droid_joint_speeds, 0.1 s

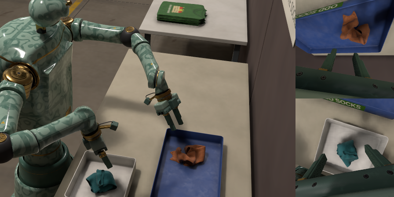R joints 79 78 -79 133 -130 82 3, 407 -284 166, 29 18 -94, 51 -86 -1, 98. L joints 100 4 -105 66 91 -59 60, 647 -53 178, 50 -27 -83, 46 89 -1, 42. Torso joints 324. Base. Camera 737 -1333 1200, -14 81 -57, 98 19 4

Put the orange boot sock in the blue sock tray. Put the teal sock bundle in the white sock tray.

done
